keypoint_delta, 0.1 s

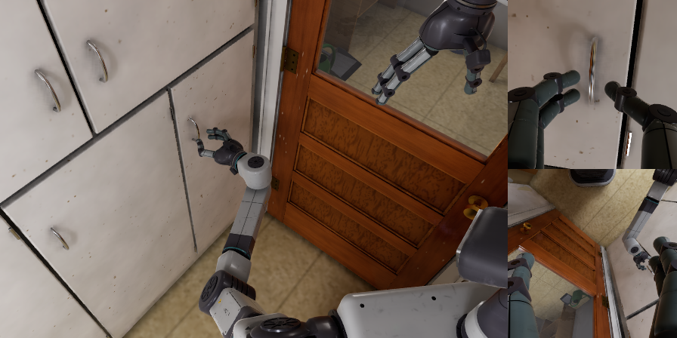R 287 437 489, 1 100 2, -99 1 -11, 126, tips 0 -75 146, 12 74 147, -12 74 147. L -114 995 856, -68 24 70, -72 0 -69, 27, tips 0 22 145, 12 -21 146, -12 -21 146. Camera 1946, 3 80 60, 100 -4 0

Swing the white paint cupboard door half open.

R500500500 L485508517505500506493500494t500496500i500505500m500505500
